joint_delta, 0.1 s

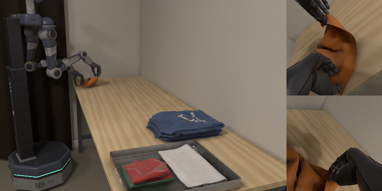R joints -27 12 15 98 -14 -69 16, 519 -128 107, 9 -1 -100, 99 -8 9, 0, tips 14 37 126, 21 53 126, 3 51 127, -13 47 121, -28 49 109. L joints 37 -5 -71 95 -14 -57 15, 397 -11 15, 1 0 -100, -93 36 -1, 26, tips 14 -23 124, 21 -64 125, 4 -63 125, -13 -64 121, -28 -67 110. Torso joints 681. Base. Camera -544 -2214 577, 59 76 -27, 80 -60 2

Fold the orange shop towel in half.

R500501500500500499500499t502518494i500492497m501493496r500500500l500501500 L500499501495498507500491t501495500i500505500m500505500r500505500l500506499 B500500500
